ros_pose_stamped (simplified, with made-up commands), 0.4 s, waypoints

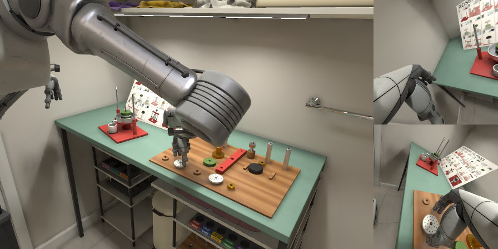R 414 -364 895, 0 1 -100, 72 69 0, 60, tips 12 13 134, 25 89 136, 7 89 135, -11 43 71. L 370 236 1032, 0 0 -100, -82 -57 0, 104, tips 9 10 133, 25 -112 135, 6 -113 135, -11 -113 131. Base. Camera -316 -718 1370, 84 38 -38, 43 -90 3
right_pose: {position: {x: 0.4141, y: -0.3635, z: 0.8949}, orientation: {x: -0.392, y: -0.920, z: -0.003, w: 0.003}}
right_gripper: {position: 0.0597}
right_thumb: {thumb_x: 0.0125, thumb_y: 0.0131, thumb_z: 0.1338}
right_index: {index_x: 0.0253, index_y: 0.0889, index_z: 0.1356}
right_middle: {middle_x: 0.0070, middle_y: 0.0890, middle_z: 0.1354}
right_ring: {ring_x: -0.0109, ring_y: 0.0434, ring_z: 0.0711}
left_pose: {position: {x: 0.3701, y: 0.2361, z: 1.0319}, orientation: {x: 0.887, y: -0.461, z: -0.001, w: 0.001}}
left_gripper: {position: 0.1037}
left_thumb: {thumb_x: 0.0088, thumb_y: 0.0100, thumb_z: 0.1331}
left_index: {index_x: 0.0249, index_y: -0.1124, index_z: 0.1349}
left_middle: {middle_x: 0.0065, middle_y: -0.1126, middle_z: 0.1353}
left_ring: {ring_x: -0.0113, ring_y: -0.1132, ring_z: 0.1313}
base: {forward: 0.0000, left: 0.0000, turn_left: 0.000}

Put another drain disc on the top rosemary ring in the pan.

right_pose: {position: {x: 0.4141, y: -0.3629, z: 0.8765}, orientation: {x: -0.392, y: -0.920, z: -0.001, w: 0.004}}
right_gripper: {position: 0.0503}
right_thumb: {thumb_x: 0.0135, thumb_y: 0.0181, thumb_z: 0.1338}
right_index: {index_x: 0.0253, index_y: 0.0839, index_z: 0.1356}
right_middle: {middle_x: 0.0070, middle_y: 0.0839, middle_z: 0.1354}
right_ring: {ring_x: -0.0108, ring_y: 0.0435, ring_z: 0.0707}
left_pose: {position: {x: 0.3703, y: 0.2360, z: 1.0319}, orientation: {x: 0.887, y: -0.461, z: 0.000, w: 0.002}}
base: {forward: 0.0000, left: 0.0002, turn_left: 0.000}
